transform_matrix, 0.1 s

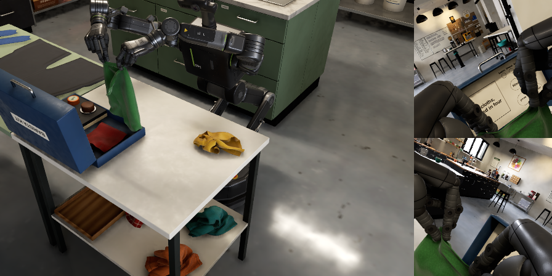R 652 -88 314, 25 42 -87, 78 45 44, 0, tips 14 41 124, 23 46 124, 6 50 126, -10 43 56, -22 42 51. L 651 1 313, 35 -35 -87, -87 21 -44, 0, tips 15 -39 125, 25 -50 126, 7 -53 126, -10 -43 56, -22 -42 51. Base. Camera 1581 1037 1044, -65 -45 -61, -59 81 3
right matrix: -0.577 0.779 0.246 0.652 0.787 0.449 0.423 -0.088 0.219 0.437 -0.872 0.314; gripper: 0.000; thumb: 0.014 0.041 0.124; index: 0.023 0.046 0.124; middle: 0.006 0.050 0.126; ring: -0.010 0.043 0.056; little: -0.022 0.042 0.051
left matrix: -0.334 -0.875 0.350 0.651 -0.913 0.207 -0.352 0.001 0.236 -0.437 -0.868 0.313; gripper: 0.000; thumb: 0.015 -0.039 0.125; index: 0.025 -0.050 0.126; middle: 0.007 -0.053 0.126; ring: -0.010 -0.043 0.056; little: -0.022 -0.042 0.051
base: 0.000 0.000 0.000

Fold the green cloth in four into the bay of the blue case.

right matrix: -0.578 0.779 0.245 0.650 0.786 0.450 0.423 -0.088 0.219 0.437 -0.872 0.315; thumb: 0.016 0.051 0.121; index: 0.022 0.042 0.123; middle: 0.006 0.045 0.123; ring: -0.010 0.043 0.055; little: -0.021 0.041 0.051
left matrix: -0.334 -0.875 0.350 0.650 -0.913 0.208 -0.351 0.001 0.235 -0.437 -0.868 0.313; thumb: 0.016 -0.052 0.121; index: 0.023 -0.044 0.124; middle: 0.006 -0.047 0.123; ring: -0.010 -0.042 0.056; little: -0.021 -0.041 0.051
